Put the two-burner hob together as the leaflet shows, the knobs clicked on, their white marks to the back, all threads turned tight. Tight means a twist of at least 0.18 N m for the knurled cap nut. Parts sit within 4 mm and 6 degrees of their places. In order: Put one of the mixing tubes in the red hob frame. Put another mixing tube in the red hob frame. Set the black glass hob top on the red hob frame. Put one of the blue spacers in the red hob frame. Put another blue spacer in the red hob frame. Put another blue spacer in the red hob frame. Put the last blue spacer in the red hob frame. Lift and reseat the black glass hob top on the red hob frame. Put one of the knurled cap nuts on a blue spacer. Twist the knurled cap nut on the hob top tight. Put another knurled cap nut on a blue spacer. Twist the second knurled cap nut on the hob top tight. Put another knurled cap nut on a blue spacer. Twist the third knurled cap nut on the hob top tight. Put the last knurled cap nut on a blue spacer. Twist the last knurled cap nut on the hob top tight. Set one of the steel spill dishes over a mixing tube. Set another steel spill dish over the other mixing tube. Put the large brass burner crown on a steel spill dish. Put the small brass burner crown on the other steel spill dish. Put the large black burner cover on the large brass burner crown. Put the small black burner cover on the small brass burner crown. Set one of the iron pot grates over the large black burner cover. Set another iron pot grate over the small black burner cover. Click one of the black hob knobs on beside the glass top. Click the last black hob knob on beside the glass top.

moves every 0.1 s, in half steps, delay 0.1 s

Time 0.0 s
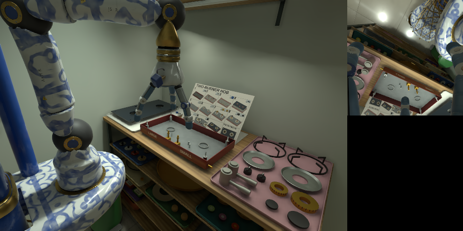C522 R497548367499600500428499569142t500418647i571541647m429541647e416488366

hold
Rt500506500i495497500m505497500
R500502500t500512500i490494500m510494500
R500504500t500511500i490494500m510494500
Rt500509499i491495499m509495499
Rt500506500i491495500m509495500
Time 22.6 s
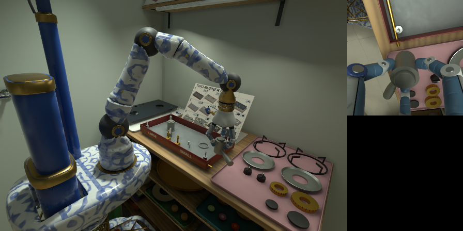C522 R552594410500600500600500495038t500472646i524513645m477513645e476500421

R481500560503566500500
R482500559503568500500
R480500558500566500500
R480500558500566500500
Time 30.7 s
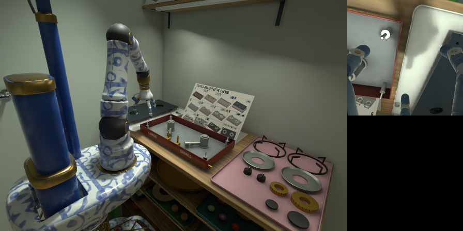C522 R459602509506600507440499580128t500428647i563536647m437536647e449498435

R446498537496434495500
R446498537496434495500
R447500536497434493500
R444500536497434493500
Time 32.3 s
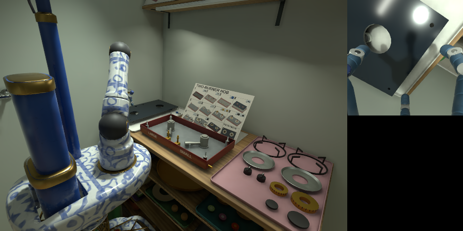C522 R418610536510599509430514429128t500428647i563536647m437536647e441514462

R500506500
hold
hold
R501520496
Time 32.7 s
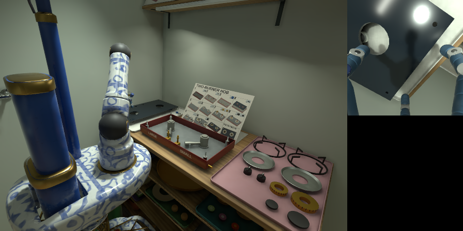C522 R419612536510599510430514430128t500428647i563536647m437536647e441514462

R499542494
R498544496501500498500
R498536496
R499528494e489506505
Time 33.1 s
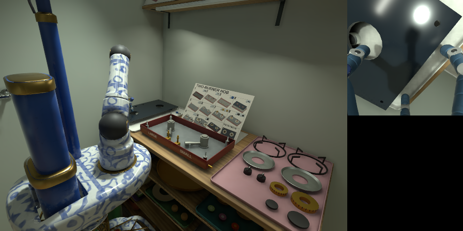C522 R418621535510599510430515430128t500428647i563536647m437536647e440517464

R501524498
R500522500502500501500
R500518500
R500510500
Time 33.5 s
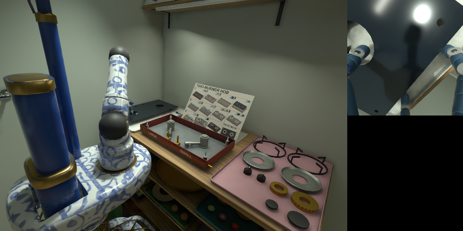C522 R418626535510599511430515430129t500428647i563536647m437536647e439518465

hold
Ri499501500
Rt500504500i498500500m501499500
Rt500509500i493497500m506496500
Rt500511500i489495500m510494500
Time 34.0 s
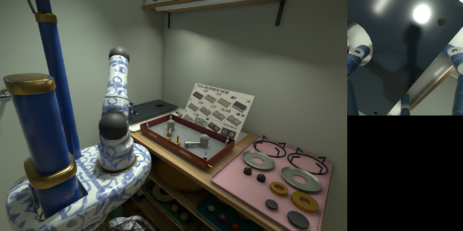C522 R418626535510599510430514430127t500430647i563535647m437536647e439518466

Rt500509500i489495500m510494500
Rt500504500i488494500m510494500
Rt500493500i488494501m511494500
Rt500492500i488493501m511494500
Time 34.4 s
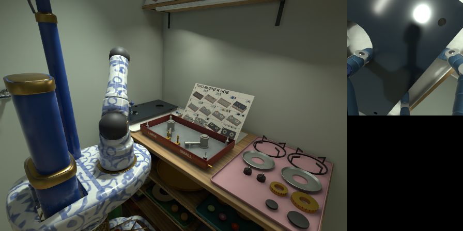C522 R418626535510599511430515430105t500436647i552529646m450529646e439518466

Ri488494501m511494500
Ri489494500m511494500
Ri489495500m511494500
Ri489494500m510494500
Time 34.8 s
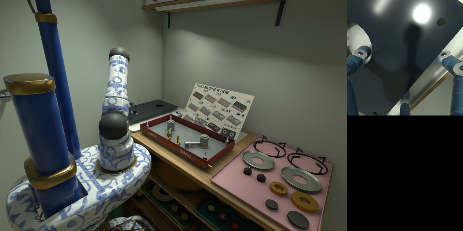C522 R418627535510599511430515430093t500430647i542524646m461522647e439518466

Ri489494500m504498500
Ri495497500m504498500
Ri496498500m503498500
Rt500512500m503498499
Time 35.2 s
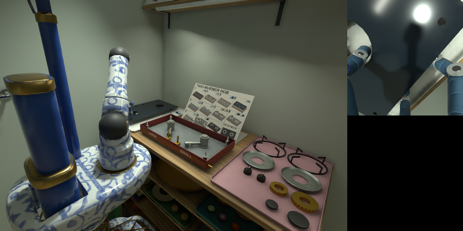C522 R418627535510599511430515430081t500430647i533519646m468519647e439518466

Rt500520500i488493497m511493497
Rt500526499i479488492m520488492
Rt500529498i473484488m526484488
Ri480484491m521484490
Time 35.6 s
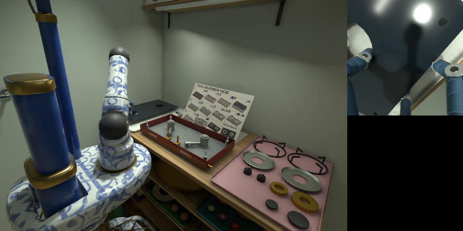C522 R418627535510599511430515430063t500439646i523517644m477517644e439518466

Ri489485494m513485493
Ri489487494m512487494
hold
hold
R498482499495500504500
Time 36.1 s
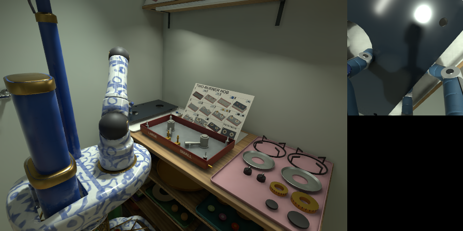C522 R418627535511599512430516430055t500439646i517516642m484516642e438518466

R501468498493500507500
R503462500491500509500
R498462499491500509500
R494466491493500507500
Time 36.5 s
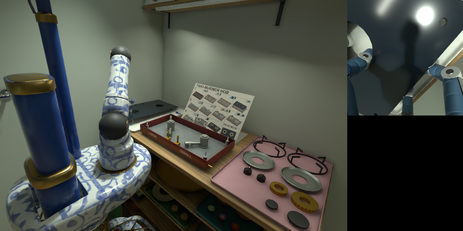C522 R418620535506600506429509430055t500439646i516516642m484516642e442517465

R486474482
R482486474
R478492472
R477494471
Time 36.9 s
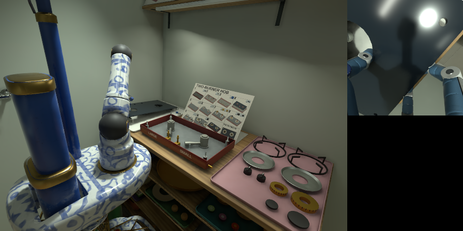C522 R415618531505600505429507430055t500439646i516516642m484516642e441514462

R476492472
R480492476495500504500
R487492481494500505500
R491494486494500505500
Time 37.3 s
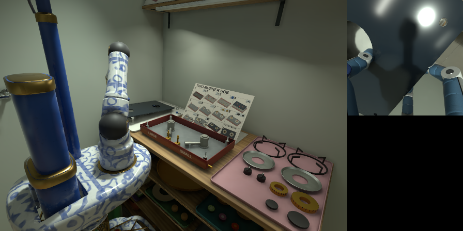C522 R411617525503600503429505429055t500439646i516517642m484517642e440513460

R489494485493500507500
R487492483493500507500
R484492481494500505500m507488495
R480496476
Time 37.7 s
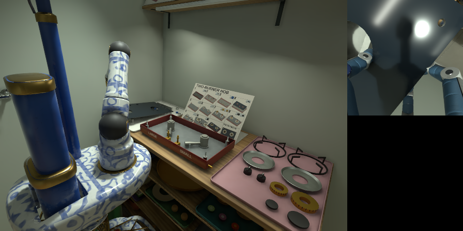C522 R408616522500600501429500429053t500439646i515517642m487516641e441512459

R477496471
R475496470
R476496468
R476494468
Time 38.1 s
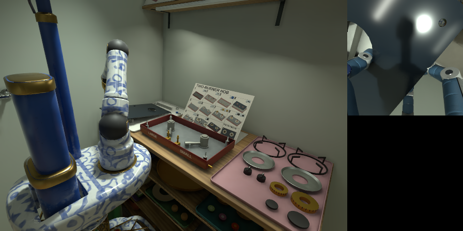C522 R403617516500600500429500429053t500439646i515517642m487516641e439510456

R475494470
R475496470i492485494m506487496
R477498471
R484504478
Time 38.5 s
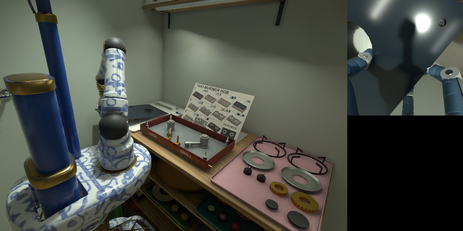C522 R398617510500600500429500429053t500439646i515517642m487516641e437508453

R491512489500500500500
R496516495
R496516495500500500500
R498516496500500500500
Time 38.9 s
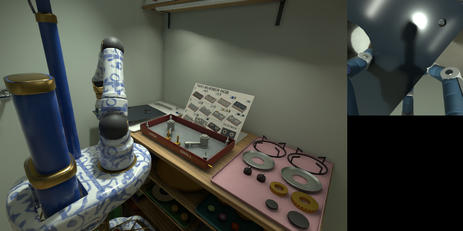C522 R396620507502600502429502430053t500439646i515517642m487516641e435509454

R498514496500500500500
R498506496
hold
hold
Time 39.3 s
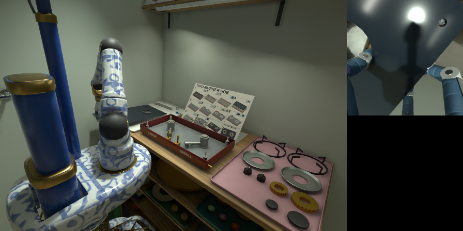C522 R396623507503600503429505430053t500439646i515517641m486516642e433509454

R498498499i493484494m506486495
R498502499499500502500t500520499i492492496m505489496
Rt500507500i498496499m502496499
R501498498499500502500t500499500i500500501m500500501
Ri501500500m499501500
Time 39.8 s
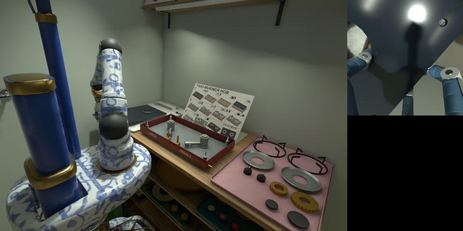C522 R395624507504600504429505429055t500438646i515517642m486516642e433509455

R500494500t500499501i501500500m499500500
R502494501500500503500t500499500i502500499m498500499
Rt500497500i508502501m492502501
Rt500491500i524510503m476509503
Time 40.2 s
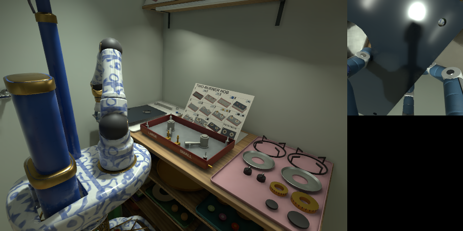C522 R396624507503600504429505429061t500435646i517519642m484519643e433509454

Rt500487500i540518502m461517502
R502496501t500486500i543516500m453517499
R500498500502500501500t500494501i524508500m474509500
R500498500t500498500i507501500m492502500
